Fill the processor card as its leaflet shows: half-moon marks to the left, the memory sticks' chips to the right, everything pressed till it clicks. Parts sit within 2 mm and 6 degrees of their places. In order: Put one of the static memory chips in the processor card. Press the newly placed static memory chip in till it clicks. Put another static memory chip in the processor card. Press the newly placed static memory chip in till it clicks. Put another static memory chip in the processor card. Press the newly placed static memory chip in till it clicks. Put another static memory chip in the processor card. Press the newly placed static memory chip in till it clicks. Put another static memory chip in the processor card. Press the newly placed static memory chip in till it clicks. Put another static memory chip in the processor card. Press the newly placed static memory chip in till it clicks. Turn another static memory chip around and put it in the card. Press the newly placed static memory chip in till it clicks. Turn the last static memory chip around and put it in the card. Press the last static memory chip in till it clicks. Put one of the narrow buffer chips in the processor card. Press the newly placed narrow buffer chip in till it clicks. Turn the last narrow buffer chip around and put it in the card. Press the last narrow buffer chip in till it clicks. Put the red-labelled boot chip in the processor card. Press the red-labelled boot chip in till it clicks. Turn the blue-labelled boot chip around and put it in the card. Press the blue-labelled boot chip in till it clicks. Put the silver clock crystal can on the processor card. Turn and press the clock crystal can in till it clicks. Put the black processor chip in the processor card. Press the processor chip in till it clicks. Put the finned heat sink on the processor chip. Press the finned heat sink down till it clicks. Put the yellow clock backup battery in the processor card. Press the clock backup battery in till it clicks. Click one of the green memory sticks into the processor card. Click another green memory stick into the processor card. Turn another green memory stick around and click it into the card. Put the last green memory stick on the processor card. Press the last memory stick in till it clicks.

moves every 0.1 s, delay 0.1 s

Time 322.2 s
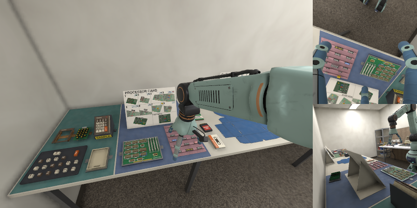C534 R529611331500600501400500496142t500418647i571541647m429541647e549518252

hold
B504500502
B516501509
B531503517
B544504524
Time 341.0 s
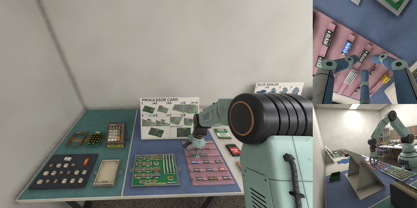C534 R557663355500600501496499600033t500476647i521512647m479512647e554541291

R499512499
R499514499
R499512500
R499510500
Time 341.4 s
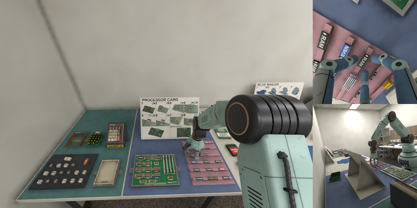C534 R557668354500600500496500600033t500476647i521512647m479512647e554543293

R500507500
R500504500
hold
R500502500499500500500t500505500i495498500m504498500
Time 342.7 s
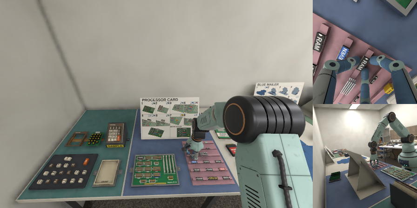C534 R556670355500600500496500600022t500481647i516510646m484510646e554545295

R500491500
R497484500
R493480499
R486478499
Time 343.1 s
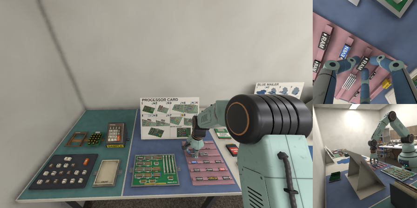C534 R555665354500600500496500600023t500481647i517510646m484510646e554543293

R479480499
R469487498
R460495498
R451499497
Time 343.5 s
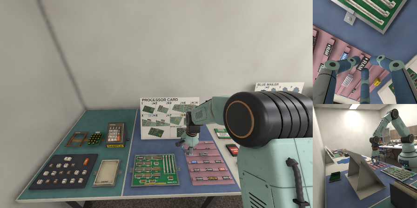C534 R544658354500600500496500600023t500481647i517510646m484510646e550539289

R446501497500499500500
R445501497
R445500497
R444500497
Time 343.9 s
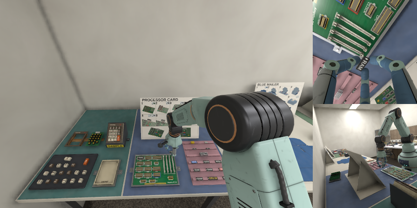C534 R521658352501600500495500600023t500481647i517510646m484510646e540540288

R445500497
R449500496
R455501497
R466505498
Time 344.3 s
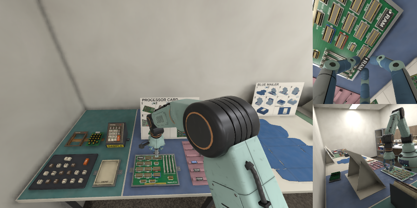C534 R498658351500600500495500600023t500481647i517510646m484510646e530543289

R475509499
R485511499
R491511500
R496508500
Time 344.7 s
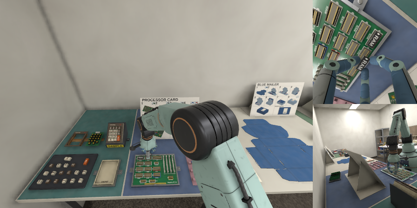C534 R488662350500600500495500600023t500481647i517510646m484510646e524547290

R499505500
hold
R501501500
hold
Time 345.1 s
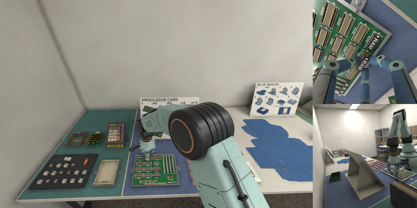C534 R487664350500600500495500600023t500481647i517510646m484510646e523549291

hold
R500502500
R500504499
R500506499
R500506500
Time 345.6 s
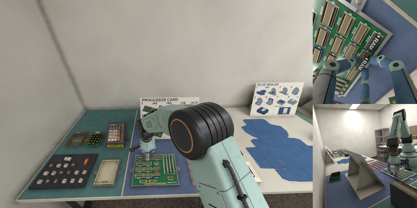C534 R487665350500600500495500600023t500481647i517510646m484510646e523549292

R501505500
R501504500i500499500
R500502500t500501500
Rt500499500i501500500m499501500
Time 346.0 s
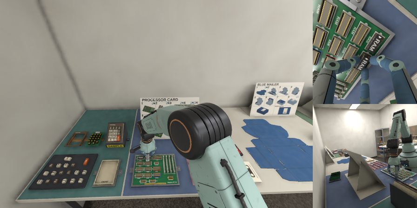C534 R488667350500600500495500600023t500481647i517510647m484510646e522550292

Rt500497500i502501500m497502500
hold
Rm498501500
R500499500
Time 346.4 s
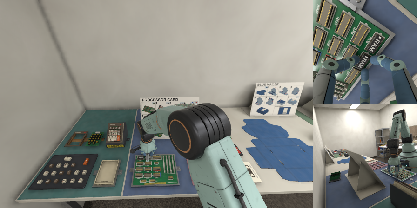C534 R488667350500600500495500600027t500478647i518511647m482511646e522550292

R500495500i501500500
R500492500
R500494500
hold
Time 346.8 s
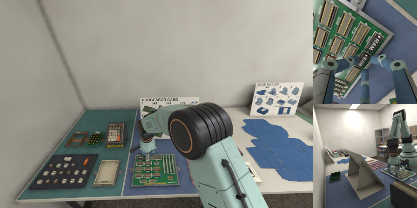C534 R488665350500600500495500600029t500477647i519511647m481512646e523549292

hold
R500500498t500506500i495497500m504497500
R500499497
R500499498t500506500i495497500
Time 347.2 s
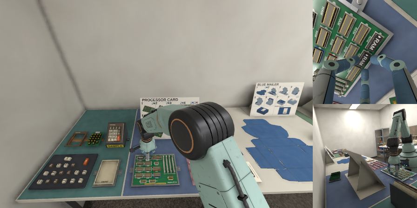C534 R488665350500600500495500600024t500480647i517510647m482510646e523549291

Rt500506500i495497500m504497500
Rt500505500i495497500m504498500
Rt500506500i495497500m504498500
Rt500506500i495497500m504498500
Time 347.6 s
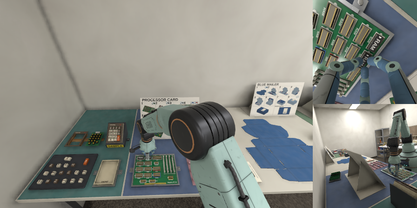C534 R488665349500600500495500600011t500488647i511507647m487508647e523548291

Rt500506500i495497500m504497500
Rt500506500i495497500m504497500
R500501500i495497499m505497500
R500503500t500503499m505497500
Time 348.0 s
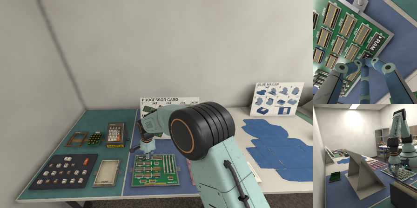C534 R488665349500600500495500600001t500494648i507505648m491505647e523548291

R500505500t500503498m502499499
R500506500t500505497i493496496m504497497
R501508499t500507496i491494495m507496495
R501510499t500512494i486491491m512493492
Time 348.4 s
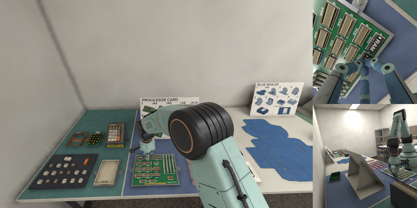C534 R487666350499600501495499600000t500494647i506504648m492504647e523549292

R501511500t500513493i483490489m515492490
R501512499i484490490m514492491
hold
R501513500
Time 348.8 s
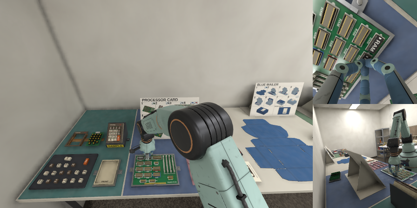C534 R487666350499600501495499600000t500495647i505504647m493504646e522549292

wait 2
R501503499
R502494499
R504485499t500505496i492494494m507496495
R507479498t500491499i506502498m495503499
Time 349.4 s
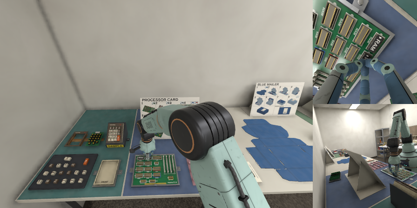C535 R488664349500600500495500600000t500495647i505504647m493504646e523548291

R514484497t500482500i515507499m487508500
R522491495t500483500i515508500m486508501
R532497492
R541499490t500496500
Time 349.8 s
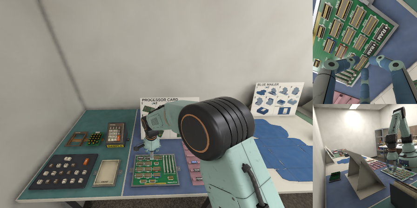C535 R496658347500600500495500600027t500478646i518510646m482511646e527543288

R548499488
R554499486
R556500486
R556500486
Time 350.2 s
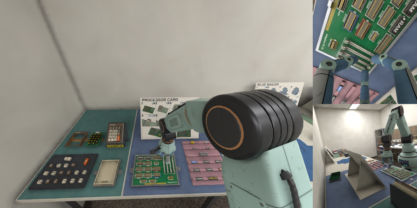C534 R517658342499600500495500600033t500475647i521512646m479512647e537536283

R556500486499501499500
R554500486
R550500488
R545500489
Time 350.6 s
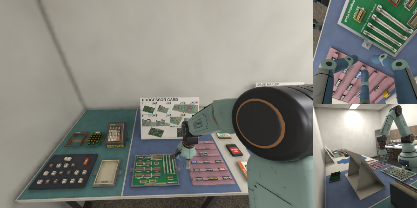C534 R541658336500600500496500600033t500475647i521512646m479512647e547532279

R536503491
R526507493
R516509496
R509510498
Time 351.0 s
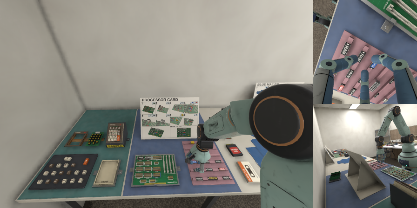C534 R556660332500600500496500600033t500475647i521512646m479512647e553530277

R503508500
R501506500
hold
hold
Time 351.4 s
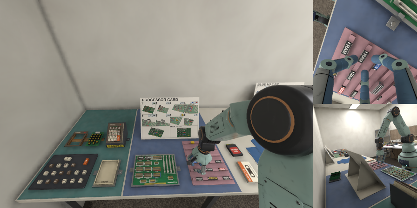C534 R557663332500600499496501600033t500475647i521512646m479512647e554532280

hold
R499505500501500500500
R499511499
R499513499
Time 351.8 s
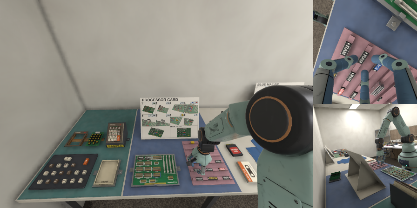C534 R557665332500600500496500600033t500475647i521512646m479512647e554532280

R500513500
R500510500
R500507500
hold
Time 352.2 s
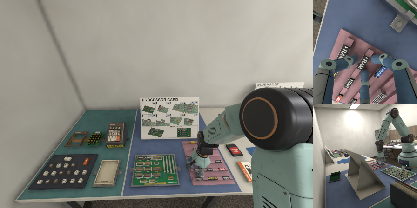C534 R557670332500600500496500600033t500475647i521512646m479512647e554535284

R500501500
Rt500505500i495498500m504498500
Ri492496500
Rt500505500i496498500
Rt500505500i496498500m504498500
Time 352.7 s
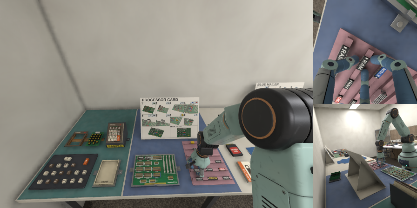C534 R557670332500600500496500600026t500479646i518510646m481511646e554535284

Rt500499500i501500500m504498500
Rt500501499i498498499m502499499
Rm501499499
Rt500503499
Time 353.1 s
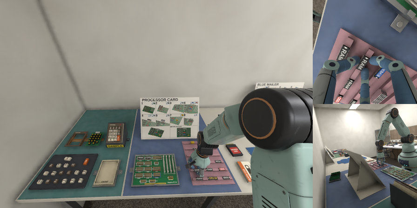C534 R557670332500600500496500600022t500480647i516510646m484510646e554535284

hold
hold
R500496500
R499490500
R497484500
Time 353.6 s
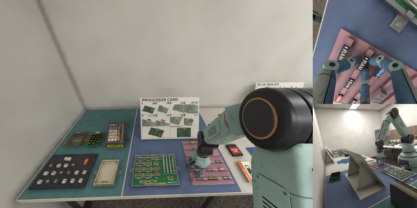C535 R557669332500600500496500600022t500480646i515510646m484510646e554535284

R492480501
R484478502
R475480503
R463488505
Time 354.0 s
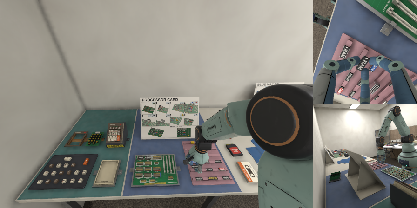C534 R552660332500600501496499600022t500480646i515510646m484510646e552531278

R453496506
R443500507
R438501508
R436501508
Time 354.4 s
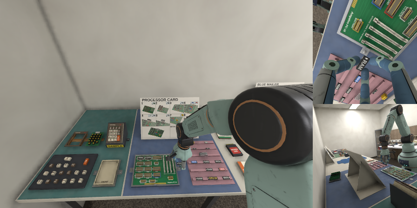C534 R530658335501600500496500600022t500480646i515510646m484510646e545531278

R435500508
R435500508
R436501508
R442501507
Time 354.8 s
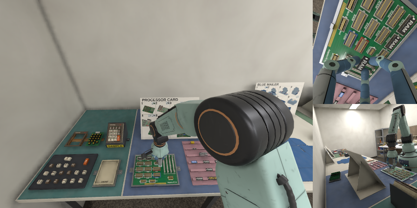C534 R501658339501600500496500600022t500480646i515510646m484510646e533536282

R448501506
R459505505
R469509504
R481511503
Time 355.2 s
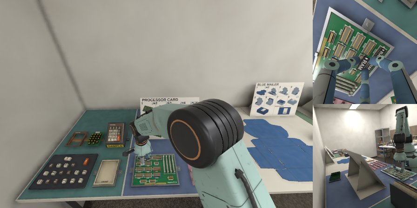C534 R480660341501600500496500600022t500480646i515510646m484510646e522543285

R491510501
R496508500
R499505500
hold
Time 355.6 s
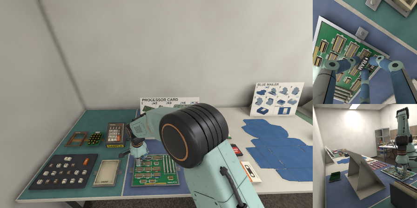C534 R476663341500600500496500600022t500480646i515510646m484510646e518547287

hold
R500500500
hold
R500501500
R500502500500501500500
R500504500
